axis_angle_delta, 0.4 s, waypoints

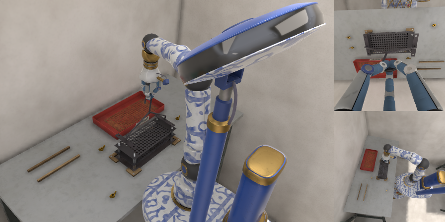R 428 -147 329, 0 0 -100, 54 84 0, 0, tips 0 -6 147, 6 3 147, -5 3 147. Base. Camera -316 699 1130, 48 -63 -61, -76 -64 7

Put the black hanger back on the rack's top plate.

position: -0.1 -0.2 -0.2; rotation: 0.00 0.01 1.00 0.5; gripper: 0.3; thumb: 0.0 1.1 -0.7; index: -1.6 -0.9 -1.0; middle: 1.6 -1.0 -1.1
base: 0.0 0.0 0.0
